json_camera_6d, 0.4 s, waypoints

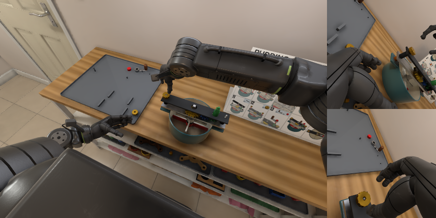R 12 -86 531, -1 59 80, -30 -77 57, 42, tips 12 12 105, 20 67 106, 5 67 106, -8 34 55, -18 33 49. L -140 61 527, 99 12 -5, -10 54 -84, 81, tips 13 10 103, 18 -89 104, 3 -90 105, -11 -90 102, -24 -88 86. Base. Camera 588, 0 -59 -81
{"right": {"position": [0.012, -0.086, 0.531], "rotation": [-0.954, 0.237, -0.185, -0.300, -0.768, 0.565], "gripper": 0.042, "thumb": [0.012, 0.012, 0.105], "index": [0.020, 0.067, 0.106], "middle": [0.005, 0.067, 0.106], "ring": [-0.008, 0.034, 0.055], "little": [-0.018, 0.033, 0.049]}, "left": {"position": [-0.140, 0.061, 0.527], "rotation": [0.075, -0.833, -0.547, -0.104, 0.540, -0.836], "gripper": 0.081, "thumb": [0.013, 0.010, 0.103], "index": [0.018, -0.089, 0.104], "middle": [0.003, -0.090, 0.105], "ring": [-0.011, -0.090, 0.102], "little": [-0.024, -0.088, 0.086]}, "base": [0.000, 0.000, 0.000]}

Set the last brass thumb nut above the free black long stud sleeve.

{"right": {"position": [0.011, -0.090, 0.526], "rotation": [-0.954, 0.236, -0.186, -0.300, -0.768, 0.566], "gripper": 0.043, "thumb": [0.012, 0.011, 0.104], "index": [0.020, 0.067, 0.106], "middle": [0.005, 0.067, 0.105], "ring": [-0.008, 0.034, 0.055], "little": [-0.018, 0.033, 0.050]}, "left": {"position": [-0.140, 0.061, 0.527], "rotation": [0.075, -0.834, -0.547, -0.104, 0.539, -0.836], "gripper": 0.081, "thumb": [0.013, 0.010, 0.103], "index": [0.018, -0.089, 0.104], "middle": [0.003, -0.090, 0.105], "ring": [-0.011, -0.090, 0.102], "little": [-0.024, -0.088, 0.086]}, "base": [0.000, 0.000, 0.000]}
